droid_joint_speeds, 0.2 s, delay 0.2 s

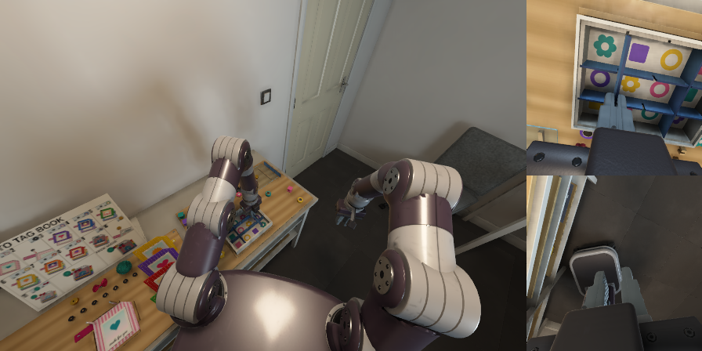R joints 6 22 37 90 1 31 -7, 443 -230 1021, 0 0 -100, 0 -100 0, 20. L joints -3 63 -9 112 0 13 -123, 455 170 919, 1 0 -100, -81 58 -1, 2. Torso joints 837. Base. Camera 21 16 1712, 65 14 -74, 21 -98 0

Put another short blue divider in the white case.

[0.00, 0.00, 0.00, 0.00, 0.00, 0.00, 0.00, 0.79, -0.01, 0.04, 0.02, -0.03, -0.02, -0.04, 0.05, 1.00, 0.000, 0.000, 0.000, 0.00]
